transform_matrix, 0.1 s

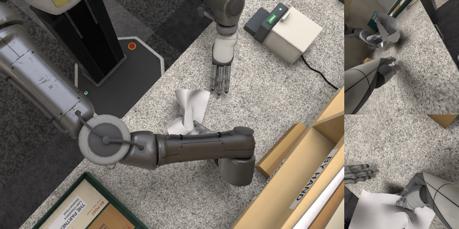R 564 -56 65, -95 7 -30, 30 16 -94, 0, tips 18 46 135, 19 59 136, 7 48 68, -11 47 60. L 485 187 25, 15 24 -96, -49 86 14, 40, tips 30 -105 101, 29 -155 105, 5 -166 110, -19 -157 105. Camera 623 -233 953, -15 17 -97, 75 66 -1
right matrix: 0.019 0.305 -0.952 0.564 0.985 0.157 0.070 -0.056 0.170 -0.939 -0.297 0.065; gripper: 0.000; thumb: 0.018 0.046 0.135; index: 0.019 0.059 0.136; middle: 0.007 0.048 0.068; ring: -0.011 0.047 0.060
left matrix: -0.860 -0.489 0.147 0.485 -0.449 0.861 0.238 0.187 -0.243 0.138 -0.960 0.025; gripper: 0.040; thumb: 0.030 -0.105 0.101; index: 0.029 -0.155 0.105; middle: 0.005 -0.166 0.110; ring: -0.019 -0.157 0.105

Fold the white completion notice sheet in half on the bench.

right matrix: 0.019 0.306 -0.952 0.564 0.985 0.157 0.070 -0.055 0.171 -0.939 -0.298 0.067; thumb: 0.019 0.060 0.130; index: 0.020 0.041 0.130
left matrix: -0.860 -0.489 0.147 0.486 -0.449 0.861 0.239 0.188 -0.244 0.139 -0.960 0.025; thumb: 0.031 -0.105 0.101; middle: 0.005 -0.165 0.111
